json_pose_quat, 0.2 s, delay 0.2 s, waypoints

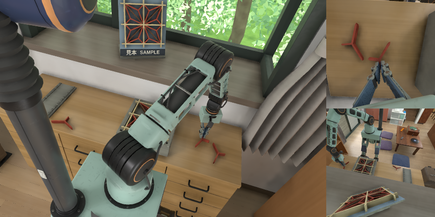R 529 -221 50, 0 0 -100, -31 95 0, 5. Base. Camera -272 -111 934, 71 11 -69, 26 -96 12
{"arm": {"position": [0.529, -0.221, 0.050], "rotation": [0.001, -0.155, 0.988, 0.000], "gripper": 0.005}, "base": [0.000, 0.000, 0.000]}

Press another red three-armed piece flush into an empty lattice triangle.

{"arm": {"position": [0.520, -0.194, 0.131], "rotation": [-0.004, -0.160, 0.987, 0.003], "gripper": 0.000}}
